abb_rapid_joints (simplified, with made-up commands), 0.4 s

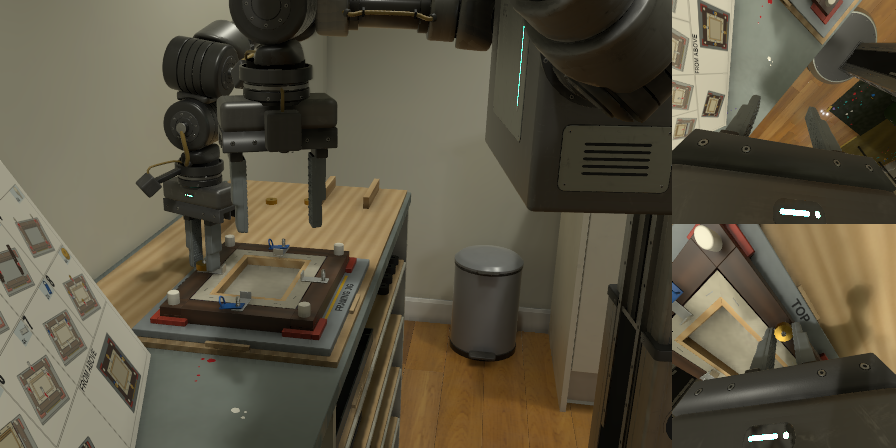R joints 94 5 -112 81 -69 8 -73, 551 -67 61, 0 0 -100, 86 -51 0, 24. L joints 129 37 -119 135 -66 20 110, 396 250 236, 0 0 -100, -96 -28 0, 64. Torso joints 801. Base. Camera 300 968 472, 5 -95 -32, -100 -5 1
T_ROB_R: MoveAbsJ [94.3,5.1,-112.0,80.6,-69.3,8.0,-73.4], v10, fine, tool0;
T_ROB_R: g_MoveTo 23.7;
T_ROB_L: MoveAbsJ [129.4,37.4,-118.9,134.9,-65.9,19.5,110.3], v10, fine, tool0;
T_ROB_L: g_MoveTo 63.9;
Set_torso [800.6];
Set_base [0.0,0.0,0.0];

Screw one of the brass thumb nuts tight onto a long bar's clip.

T_ROB_R: MoveAbsJ [93.4,5.2,-111.1,79.5,-69.9,7.3,-20.6], v20, fine, tool0;
T_ROB_R: g_MoveTo 0.1;
T_ROB_L: MoveAbsJ [129.2,37.3,-119.1,134.5,-65.9,19.4,110.0], v10, fine, tool0;
Set_base [0.0,-0.1,0.0];
